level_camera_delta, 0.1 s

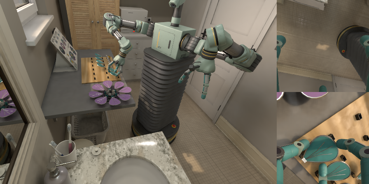R -149 582 1076, -39 91 -12, -70 -21 68, 58, tips 0 -37 147, 32 18 147, -32 18 147. L 321 369 607, 0 100 0, -89 0 46, 142, tips 0 82 147, 71 -41 147, -71 -41 147. Base. Camera 645, 5 58 81, 100 -9 0

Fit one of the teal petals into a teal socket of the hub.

R500500500500500500490t500504500i496498500m504498500 L500500500 B500500500
